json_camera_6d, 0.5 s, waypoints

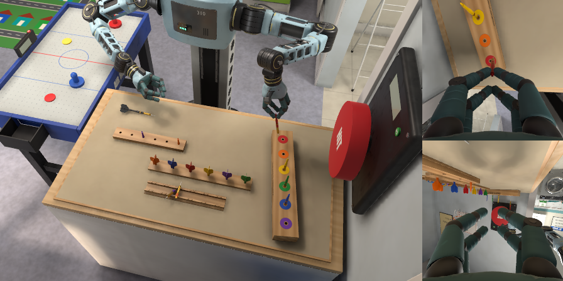R -211 -191 1396, 74 64 -19, 63 -58 52, 16, tips 19 -16 131, 19 16 131, -19 16 131, -19 -16 131. L 244 -105 1251, 23 73 65, -89 -12 45, 0, tips 19 8 131, 19 -9 131, -19 -6 130, -19 4 130. Base. Camera 1142, 0 -58 -81
{"right": {"position": [-0.211, -0.191, 1.396], "rotation": [-0.224, 0.508, 0.832, 0.629, -0.577, 0.522], "gripper": 0.016, "thumb": [0.019, -0.016, 0.131], "index": [0.019, 0.016, 0.131], "middle": [-0.019, 0.016, 0.131], "ring": [-0.019, -0.016, 0.131]}, "left": {"position": [0.244, -0.105, 1.251], "rotation": [-0.406, 0.676, -0.615, -0.885, -0.124, 0.449], "gripper": 0.000, "thumb": [0.019, 0.008, 0.131], "index": [0.019, -0.009, 0.131], "middle": [-0.019, -0.006, 0.130], "ring": [-0.019, 0.004, 0.130]}, "base": [0.000, 0.000, 0.000]}

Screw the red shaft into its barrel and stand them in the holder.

{"right": {"position": [-0.211, -0.191, 1.396], "rotation": [-0.223, 0.509, 0.832, 0.629, -0.577, 0.521], "gripper": 0.016, "thumb": [0.018, -0.016, 0.131], "index": [0.019, 0.017, 0.132], "middle": [-0.019, 0.016, 0.131], "ring": [-0.019, -0.016, 0.131]}, "left": {"position": [0.268, -0.092, 1.247], "rotation": [0.565, 0.638, -0.523, -0.824, 0.470, -0.317], "gripper": 0.000, "thumb": [0.019, -0.006, 0.124], "index": [0.019, 0.015, 0.117], "middle": [-0.019, 0.014, 0.119], "ring": [-0.019, -0.015, 0.119]}, "base": [0.000, 0.000, 0.000]}
